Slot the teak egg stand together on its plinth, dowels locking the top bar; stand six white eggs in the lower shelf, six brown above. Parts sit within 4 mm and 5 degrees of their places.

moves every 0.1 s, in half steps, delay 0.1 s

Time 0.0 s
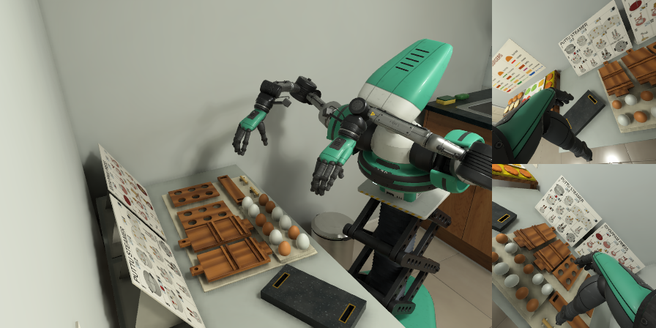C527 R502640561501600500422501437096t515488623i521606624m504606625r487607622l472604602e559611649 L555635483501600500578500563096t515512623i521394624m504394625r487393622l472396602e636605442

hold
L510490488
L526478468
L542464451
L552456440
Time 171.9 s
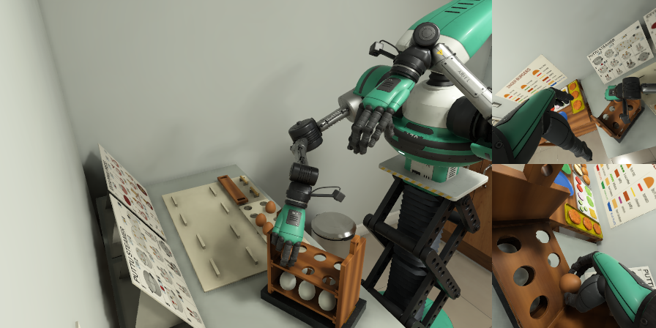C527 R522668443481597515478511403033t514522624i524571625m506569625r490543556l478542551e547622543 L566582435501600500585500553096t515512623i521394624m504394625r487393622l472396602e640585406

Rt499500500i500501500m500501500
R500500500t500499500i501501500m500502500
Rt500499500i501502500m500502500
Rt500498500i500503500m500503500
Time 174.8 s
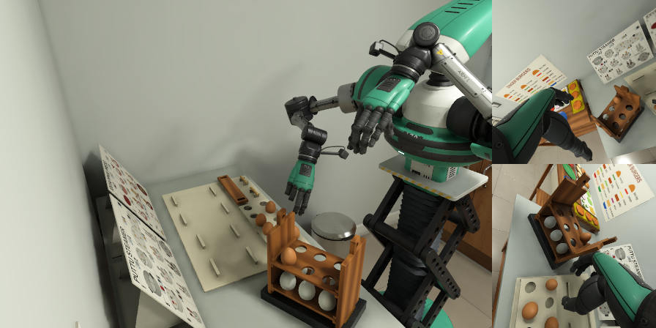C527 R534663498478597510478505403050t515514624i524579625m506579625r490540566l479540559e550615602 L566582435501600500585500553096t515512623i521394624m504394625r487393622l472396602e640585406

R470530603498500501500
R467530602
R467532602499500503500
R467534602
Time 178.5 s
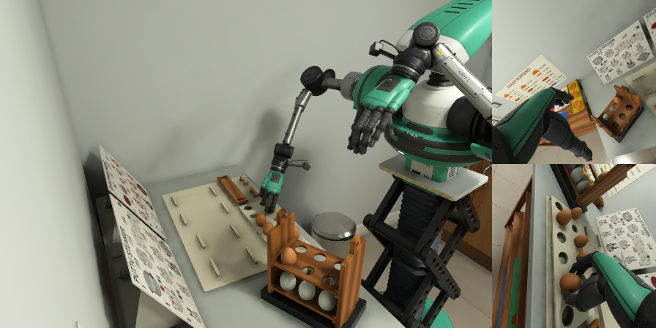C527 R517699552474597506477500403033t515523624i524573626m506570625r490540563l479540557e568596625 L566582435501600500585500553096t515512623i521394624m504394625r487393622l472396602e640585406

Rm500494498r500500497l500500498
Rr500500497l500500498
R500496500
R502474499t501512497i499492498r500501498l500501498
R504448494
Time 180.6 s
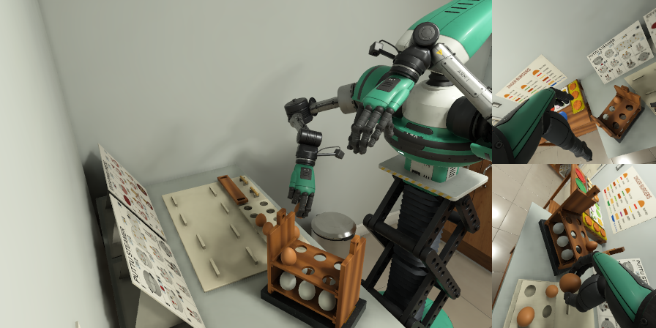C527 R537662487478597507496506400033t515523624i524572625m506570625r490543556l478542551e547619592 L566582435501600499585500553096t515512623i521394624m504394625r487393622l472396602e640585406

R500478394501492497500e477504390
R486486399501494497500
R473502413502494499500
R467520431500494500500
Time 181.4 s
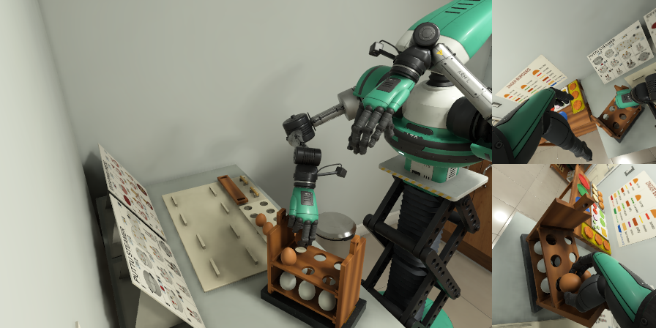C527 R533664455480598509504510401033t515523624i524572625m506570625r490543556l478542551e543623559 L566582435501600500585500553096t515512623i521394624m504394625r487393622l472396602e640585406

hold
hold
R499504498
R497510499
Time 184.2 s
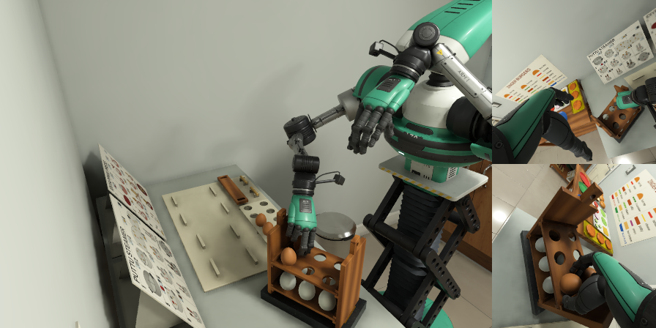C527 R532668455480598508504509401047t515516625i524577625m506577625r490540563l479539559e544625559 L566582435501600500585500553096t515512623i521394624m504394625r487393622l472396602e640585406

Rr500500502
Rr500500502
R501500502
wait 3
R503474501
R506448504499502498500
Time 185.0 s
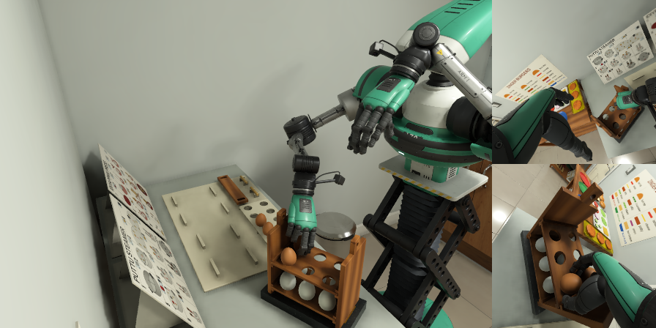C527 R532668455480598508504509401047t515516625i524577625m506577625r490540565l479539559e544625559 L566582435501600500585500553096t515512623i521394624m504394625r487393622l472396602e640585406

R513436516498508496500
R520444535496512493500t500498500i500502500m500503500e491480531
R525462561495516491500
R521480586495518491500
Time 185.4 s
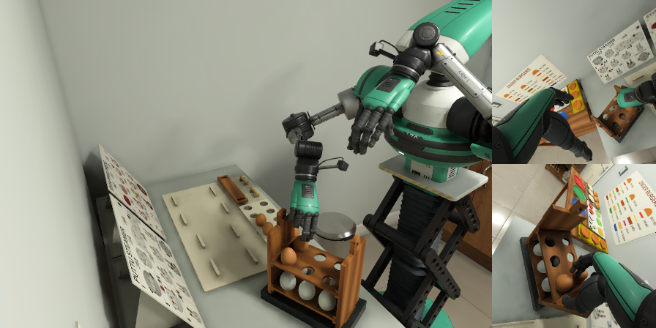C527 R535657459483598507500507400047t515516625i524578625m506578625r490540566l479539559e542621562 L566582435501600500585500553096t515512623i521394624m504394625r487393622l472396602e640585406

R516502602495520489500
R506514607495522489500
R490526604495522489500
R474532599495522487500
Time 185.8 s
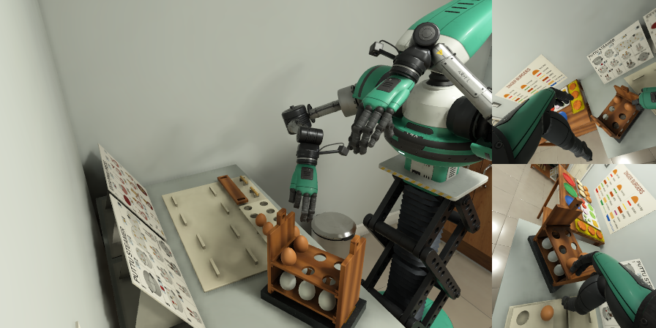C527 R538656478490599505486503401051t515514625i524579625m506580625r490540566l479539559e545621583 L566582435501600500585500553096t515512623i521394624m504394625r487393622l472396602e640585406

R461536594495524487500
R450538591494524488500
R445538586495522489500
R442540584495522489500
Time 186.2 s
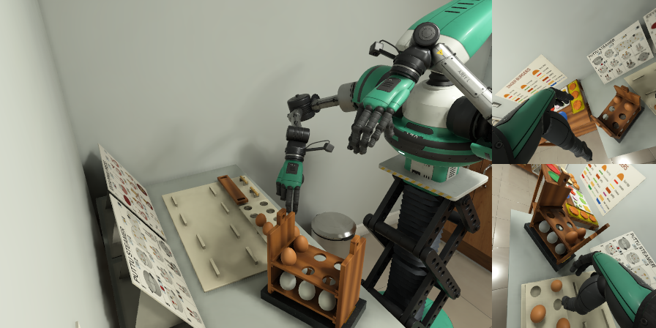C527 R531663498499600501469501405051t515514625i524579625m506580625r490540566l479539560e552616604 L566582435500600500585500553096t515512623i521394624m504394625r487393622l472396602e640585406

R441542582495522489500
R440542580495522489500
R441544578495522489500
R443550577493522490500
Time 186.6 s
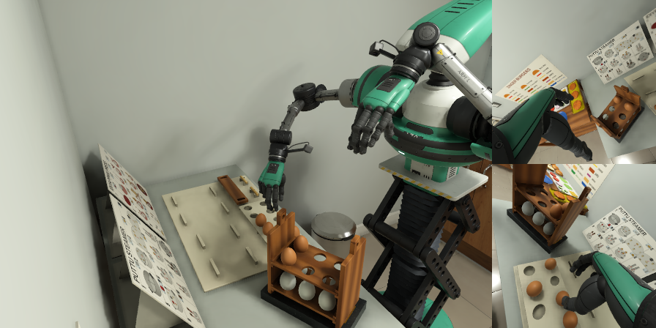C527 R519672515507600497454500411051t515514625i524579625m506580625r490540566l479539560e559609615 L566582435500600500585500553096t515512623i521394624m504394625r487393622l472396602e640585406

R448558569494520492500
R456564559495518491500
R472562537496512493500
R486552516498508496500
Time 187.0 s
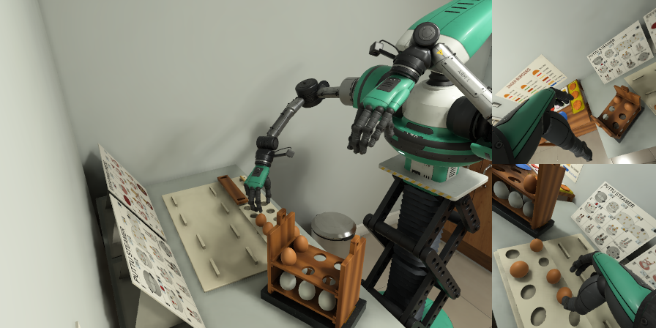C527 R508684530513599491442500419051t515514625i524579625m506580625r490540566l479539560e561607618 L566582435500600500585500553096t515512623i521394624m504394625r487393622l472396602e640585406

R496530505
hold
hold
hold
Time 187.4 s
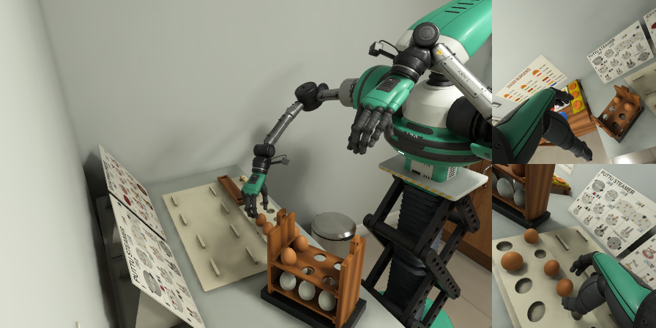C527 R506691532514598489439500421051t515514625i524579625m506580625r490540566l479539559e561610617 L566582435501600500585500553096t515512623i521394624m504394625r487393622l472396602e640585406

hold
hold
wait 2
R502516499t500506500i500495500m500495500
R502534499e493510490
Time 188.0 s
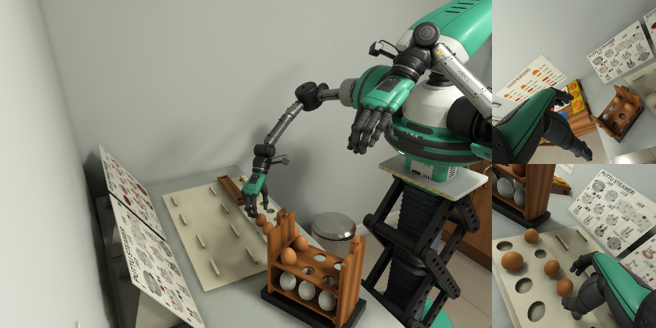C527 R506691532514598490439500421051t515514625i524579625m506580625r490540566l479539559e561610617 L566582435501600500585500553096t515512623i521394624m504394625r487393622l472396602e640585406

R502542499i500495500m500495500
R498532501t500505500i500495500m500495500
R501520502t500504500i500495500m500495500
Rt500504500i500495500m500495500
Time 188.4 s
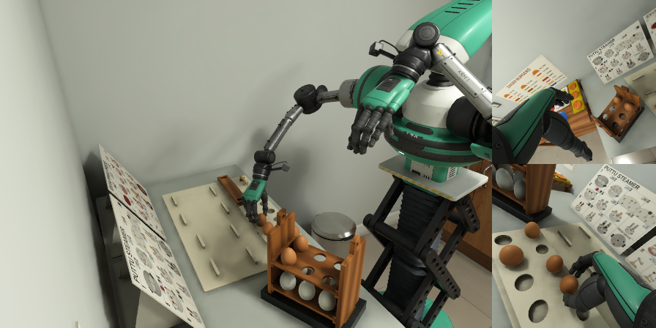C527 R506698532514598490439501421038t515520625i524573625m506574625r490540566l479539559e560612615 L566582435501600500585500553096t515512623i521394624m504394625r487393622l472396602e640585406

Rt500503499i499498499m500499499
Rt501510498i499496499m500497499r500500499l500500498
Rt501516496i499493498m500494498r500500497
Rt501517496i499491498m500492498l501500497
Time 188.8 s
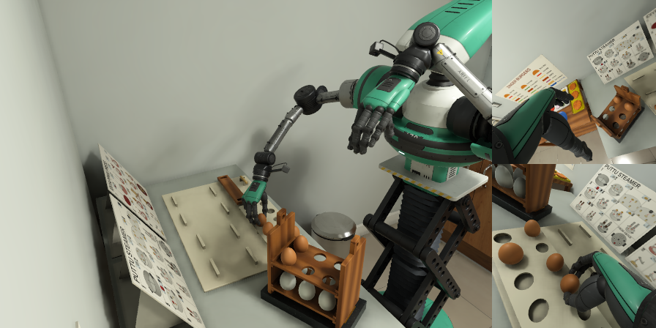C527 R506699532514598490439500421034t515523624i524572625m506572625r490540564l479539558e560613615 L566582435501600500585500553096t515512623i521394624m504394625r487393622l472396602e640585406

Ri499490498m500491498r500500497
Rr500500497l501501497
Rt502516496
Rr499500497l500500498
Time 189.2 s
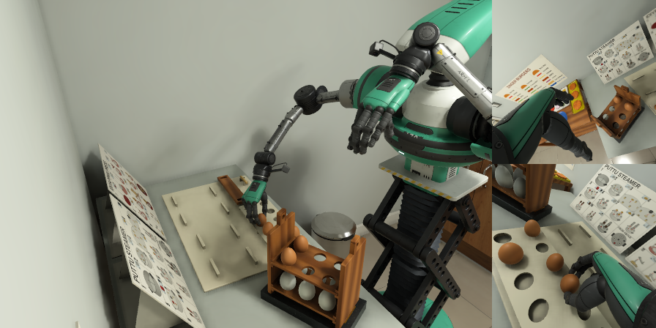C527 R506699532514598490439500421033t515523624i524571625m506571625r491540561l479540555e560613615 L566582435501600500585500553096t515512623i521394624m504394625r487393622l472396602e640585406

R502496499l500500498
R504472498r500501497l500500498
R506444495t502514497i499492499m500493498l500501498
R517426476500498500500t501511498i499493499m500495498r500501498
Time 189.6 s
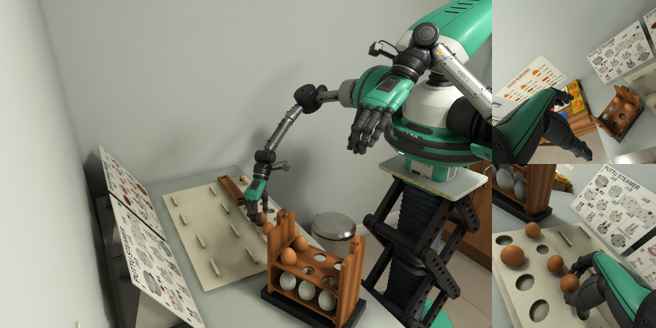C527 R507695532514598490439500421033t515523624i524571625m506571625r490541558l479540553e560612616 L566582435501600500585500553096t515512623i521394624m504394625r487393622l472396602e640585406

R533426454502494499500t501512498r499501499l500501499
R547434433502494499500t501514497i498492498m500494498l500501499
R555444422501494497500t501516496i498491498m500493498r500502499
R560450415501494497500t501517496
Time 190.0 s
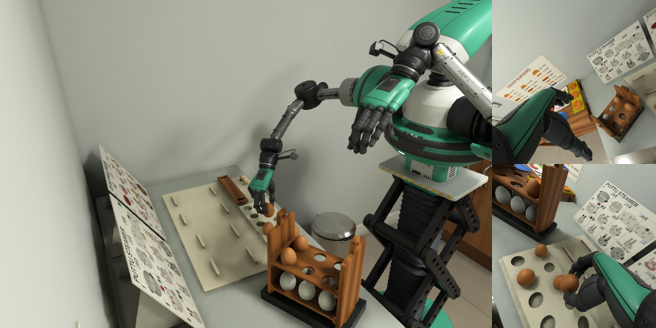C527 R514681521515598491442501419033t515523624i524571625m506571625r490542556l478541551e560608617 L566582435501600500585500553096t515512623i521394624m504394625r487393622l472396602e640585406

R560456415503492496500i499491498
R561458413501492497500
R561460413501492497500
R561460413502492499500
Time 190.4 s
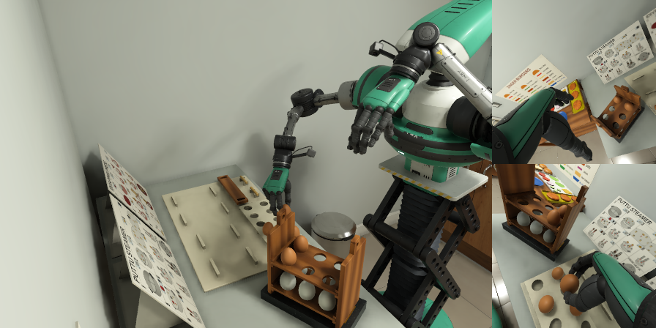C527 R527672503517598493446503416033t515523624i524571625m506571625r490543556l478542551e555614610 L566582435501600500585500553096t515512623i521394624m504394625r487393622l472396602e640585406

R560460411502492499500
R559462409501492497500e468528420
R556464408503492496500
R551466406502492499500
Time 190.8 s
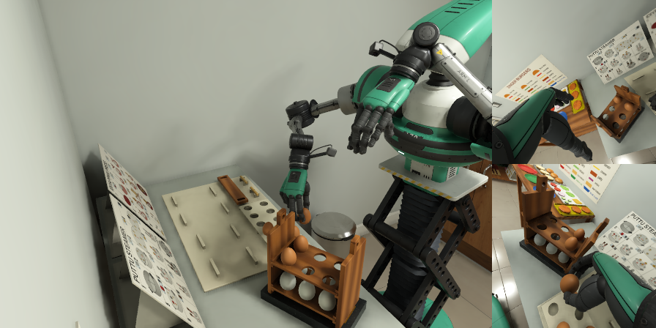C527 R540664484519598495451505413033t515523624i524571625m506571625r490543556l478542551e549621595 L566582435501600499585500553096t515512623i521394624m504394625r487393622l472396602e640585406

R549468403502494499500
R540472398501494497500
R533478393501494497500
R527484391502494499500
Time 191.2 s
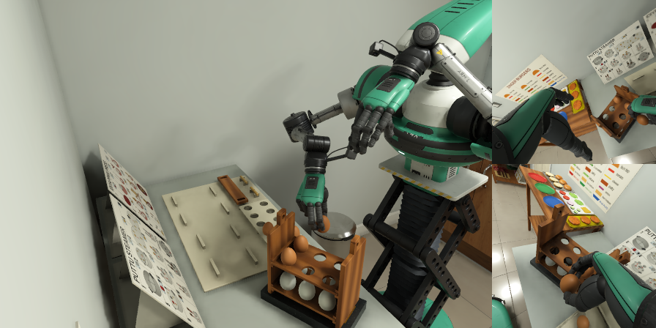C527 R549658464521598498456508411033t515523624i524571625m506571625r490543556l478542551e545625573 L566582435501600499585500553096t515512623i521394624m504394625r487393622l472396602e640585406

R523492392502494499500
R519506401499494498500e511492404
R515524416499494498500
R507538447
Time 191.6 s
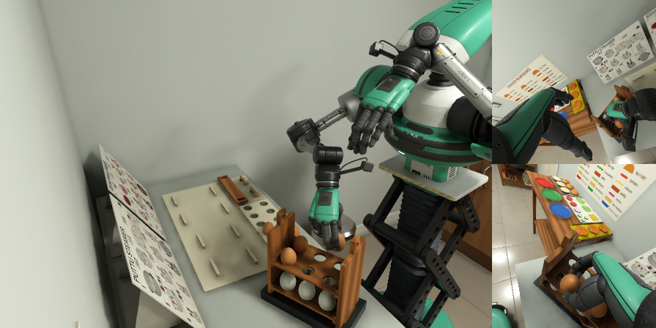C527 R555659440523597501461510409033t515523624i524571625m506571625r490543556l478542551e547625546 L566582435501600500585500553096t515512623i521394624m504394625r487393622l472396602e640585406

R502544477498498501500
R499532494
hold
hold
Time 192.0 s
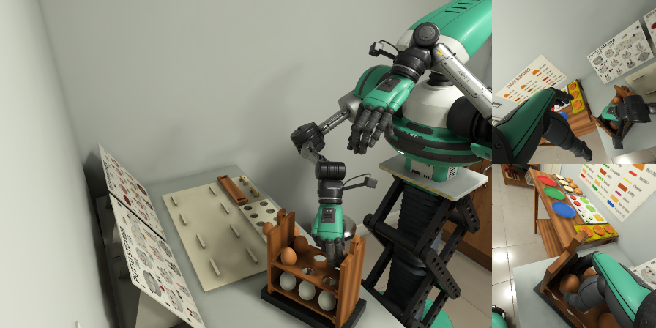C527 R555665437522598501462510408033t515523624i524571625m506571625r490543556l478542551e549627543 L566582435501600500585500553096t515512623i521394624m504394625r487393622l472396602e640585406

hold
R500506504
R501510506
R501512506
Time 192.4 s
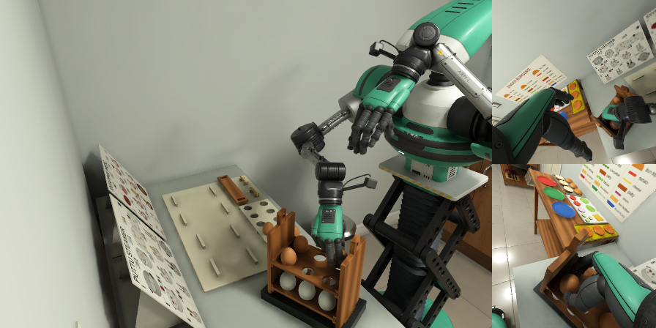C527 R555666437522598501462509408033t515523624i524571625m506571625r490543556l478542551e549627544 L566582435501600500585500553096t515512623i521394624m504394625r487393622l472396602e640585406

R501508502500498500500
R500506500500492500500
R500504500500490500500
R500504500500506500500
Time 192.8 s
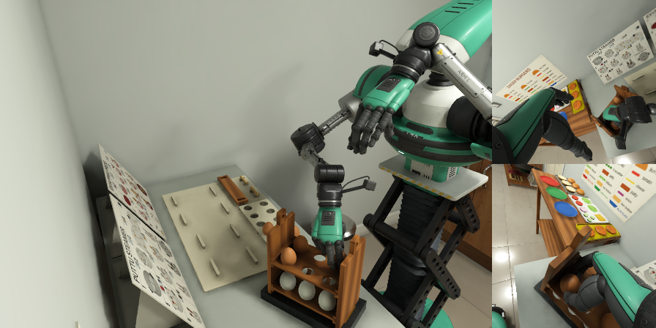C527 R555667437522598501465509407033t515523624i524571625m506571625r490543556l478542551e549628544 L566582435501600500585500553096t515512623i521394624m504394625r487393622l472396602e640585406

R499506503500522500500
R499506503500512500500
R498506501500496500500
R498506501502492499500
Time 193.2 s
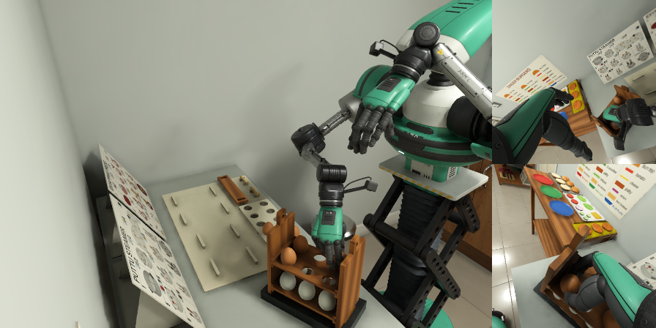C527 R555667437522598499459509409033t514523624i524571625m506571625r490543556l478542551e549628545 L566582435500600500585500553096t515512623i521394624m504394625r487393622l472396602e640585406

Rt502512497i499493498m500494498
Rt500504499i500498499m500498499
Rt499500500i500501500m500501500
Rt499499500i500501500m500502500
R500504500t499498500i500502500m500502500
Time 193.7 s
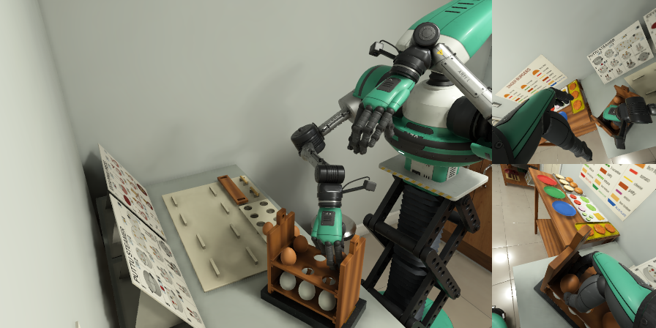C527 R555668437523597500462509408035t515522624i525572625m506572625r490543556l478542551e549628544 L566582435501600500585500553096t515512623i521394624m504394625r487393622l472396602e640585406

Rt500498500i500502500m500502500
Rt500495500i499505500m500505500r500499501l500499501
Rt501495500r500499502
Rt501497500m500502500r500498506l501498505
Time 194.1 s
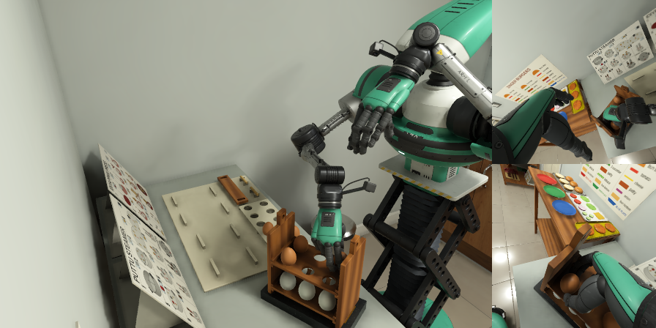C527 R555668437523597501461510408041t514519624i524575625m506575625r490543556l478541551e549628544 L566582435501600500585500553096t515512623i521394624m504394625r487393622l472396602e640585406

Rr500499504l501499504
Rr500499507
Rl500500503
Ri500499500r500499503l500500503
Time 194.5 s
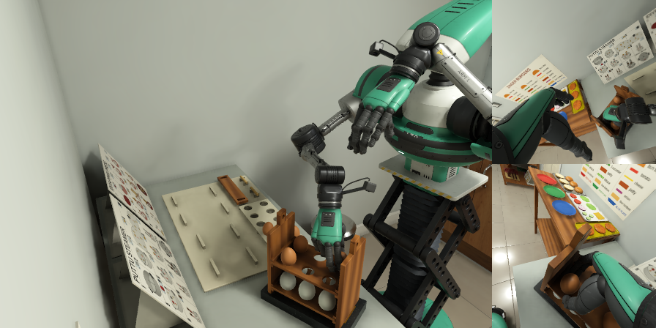C527 R555668437523597501461510408046t515516624i524578625m506577625r490541562l479540555e549628544 L566582435501600500585500553096t515512623i521394624m504394625r487393622l472396602e640585406

Rr500500502l500500502
Rl500500502
R501496502
R501474502
R498448505
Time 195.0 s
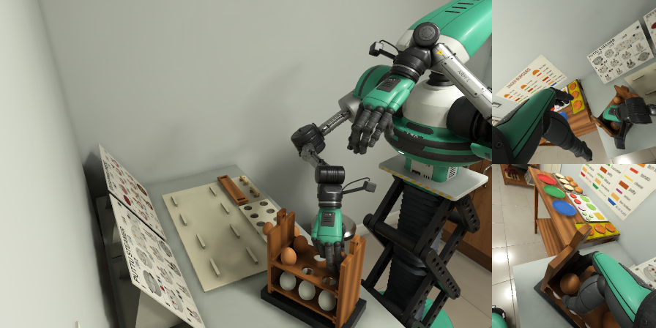C527 R555668438523597501461510408046t515516624i524577625m506577625r490540566l478539559e549628544 L566582435501600500585500553096t515512623i521394624m504394625r487393622l472396602e640585406

R496440522498502501500
R493448544t500498500i500503500m500503500e478482540
R487468572497504499500
R483490594497504499500t500498500
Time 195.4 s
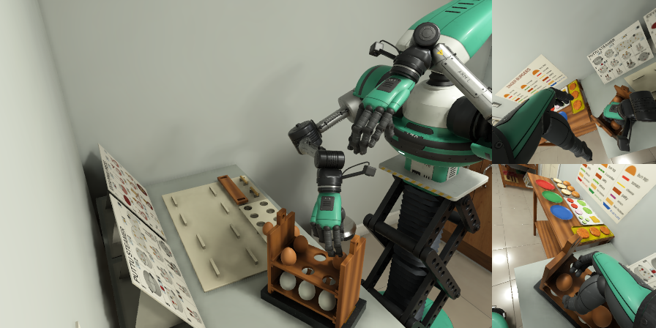C527 R554657442522598499460508409047t515516624i524577625m506578625r490540566l478539559e546625548 L566582435500600500585500553096t515512623i521394624m504394625r487393622l472396602e640585406

R482508606497506499500
R482520606497506499500
R477528604497504499500
R472534600497504499500
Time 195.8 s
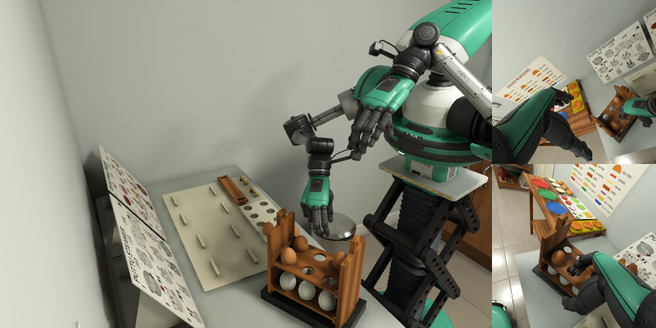C527 R550658465522597495456505410051t515514624i524580625m506580625r490540566l478539559e545626576 L566582435500600500585500553096t515512623i521394624m504394625r487393622l472396602e640585406

R467538598497504499500e522482608
R465544594497504499500e526474603
R465546594497506499500e531470596
R469548592497506499500e536466587
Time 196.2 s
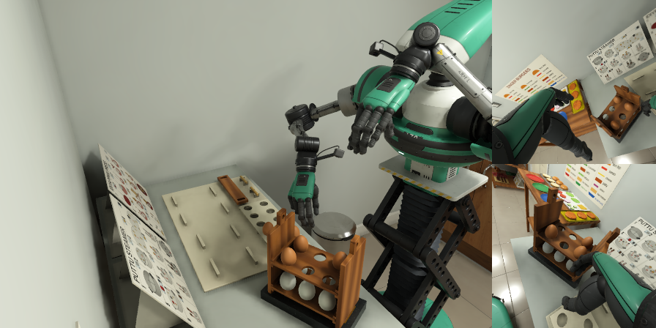C527 R544665482522597492454503411051t515514624i524580625m506580625r490540566l478539559e549623593 L566582435501600500585500553096t515512623i521394624m504394625r487393622l472396602e640585406

R472552591497504499500
R473556588497504499500
R476566580497506499500
R478570567497506499500
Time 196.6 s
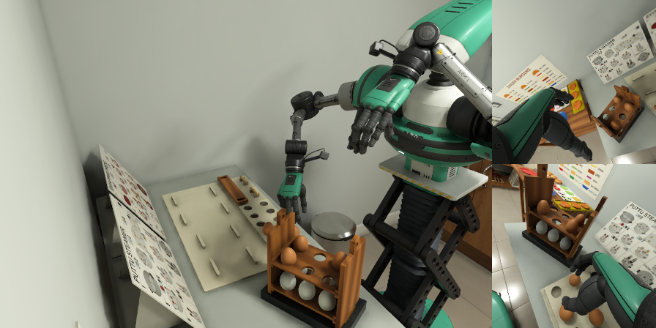C527 R537676502522597489450501413051t515514624i524580625m506580625r490540566l478539559e556616610 L566582435500600500585500553096t515512623i521394624m504394625r487393622l472396602e640585406

R486566543
R494554519
R500530504
R500510500
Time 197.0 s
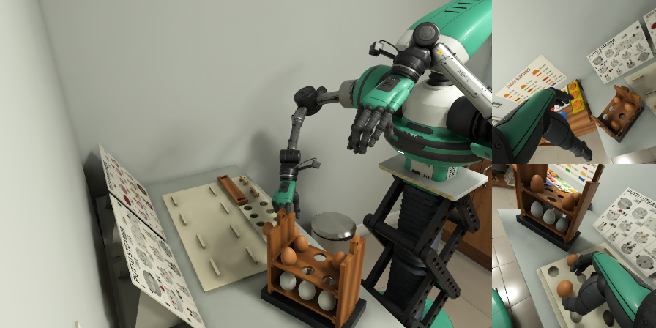C527 R534690511522597487448500415051t515514624i524580625m506580625r490540566l478539559e560614615 L566582435501600500585500553096t515512623i521394624m504394625r487393622l472396602e640585406

R500500500498502501500
hold
R501500502500500500500
R500500500
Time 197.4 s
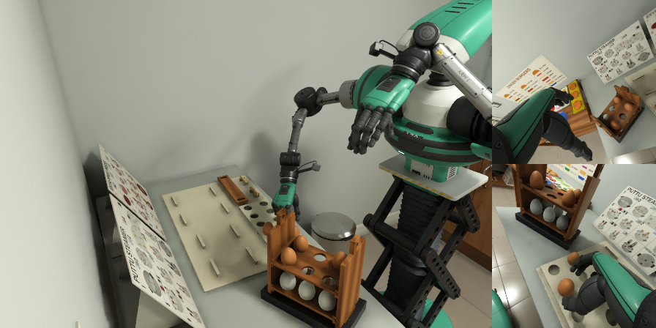C527 R534691512522597486447500415051t515514624i524580625m506580625r490540566l478539559e560615615 L566582435501600500585500553096t515512623i521394624m504394625r487393622l472396602e640585406

hold
R500502500t500503500i500497500m500498500
R499518498t500506500i500495500m500495500
R499536498
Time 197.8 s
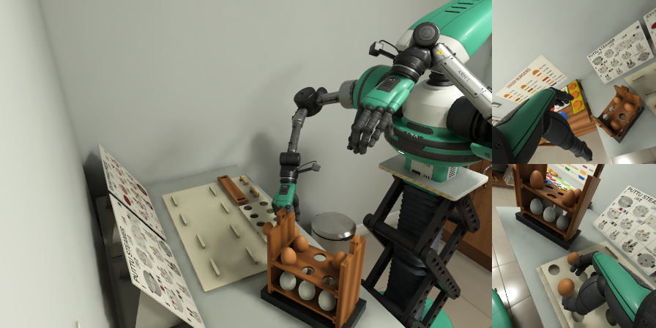C527 R534691512522597486448500415050t515515624i524579625m506580625r490540566l478539559e560615615 L566582435501600500585500553096t515512623i521394624m504394625r487393622l472396602e640585406

R501540497t500504500i500495500m500496500
R499534498t500504500i500496500m500496500
R499520498i500496500m500496500
Rt500504500i500496500m500496500
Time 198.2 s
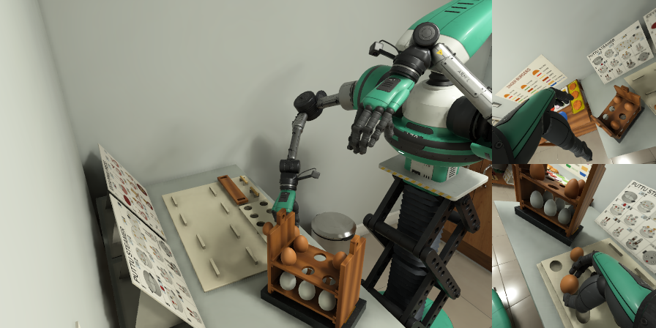C527 R534699511522597487448500415038t515521624i524573625m506574625r490540566l478539559e560619612 L566582435501600500585500553096t515512623i521394624m504394625r487393622l472396602e640585406

Rt500499500i500501500m500496500
Rt500504499i500499500m500499500r500500499
Rt501511498i499495499m500497499r500500497l501500498
Rt501517496i499491498m500494497
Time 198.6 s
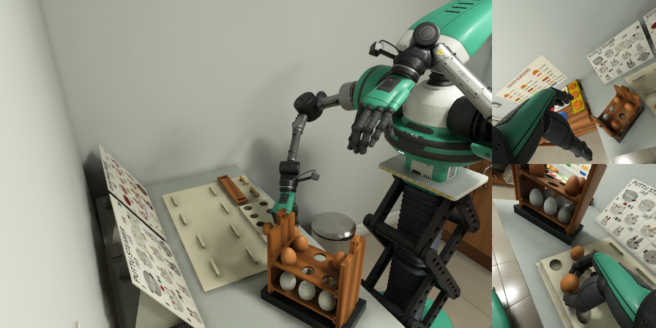C527 R534699511522597487448500415035t515522624i524572625m506572625r490540565l479539559e560619612 L566582435501600500585500553096t515512623i521394624m504394625r487393622l472396602e640585406

Rt501517496m500493497r500500497l501500497
Ri499491498m500492498r500500497
Rl500500498
Rr500500497l500500498
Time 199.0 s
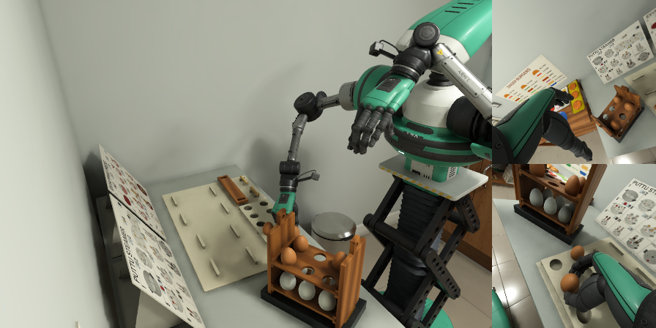C527 R534699511522597487448500415033t515523624i524571625m507571625r491540562l479539556e560619612 L566582435501600500585500553096t515512623i521394624m504394625r487393622l472396602e640585406

Rl500500498
Rr500500497l500501498
R502496499
R502472499r499501498l500501498
R504444495
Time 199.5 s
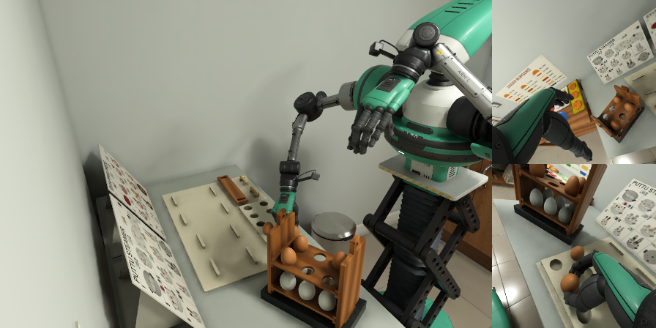C527 R534699511522597487448500415033t515523624i524571625m507571625r491540558l479540553e560619612 L566582435501600500585500553096t515512623i521394624m504394625r487393622l472396602e640585406

R510424477502498499500
R520418456501494497500t502516496r500501499l500501499
R528420436501492497500
R533428425501492497500e471520456
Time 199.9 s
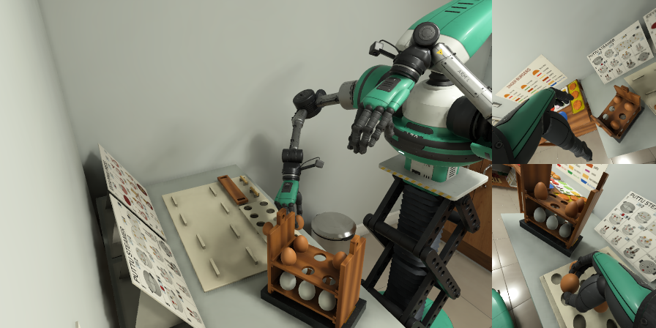C527 R537683505523597488450501414033t515523624i524571625m507571625r490542557l478541552e559616612 L566582435501600500585500553096t515512623i521394624m504394625r487393622l472396602e640585406

R537434418502494499500r500501499e466526443
R536438416502494499500
R534440413501492497500
R530442410501492497500
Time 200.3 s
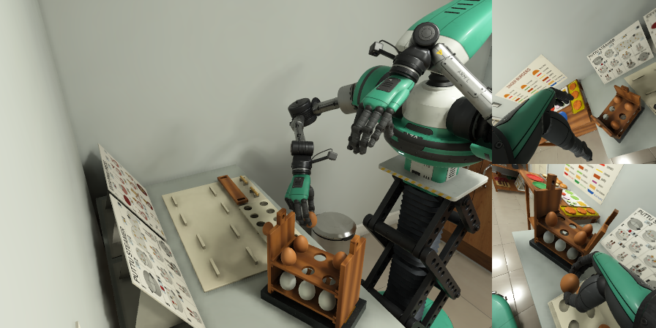C527 R544670488525596490454502411033t515523624i524571625m507571625r490542556l478542551e552621601 L566582435501600500585500553096t515512623i521394624m504394625r487393622l472396602e640585406

R526446406501492497500
R517452401501492497500
R506462398501492497500
R494468395502492499500
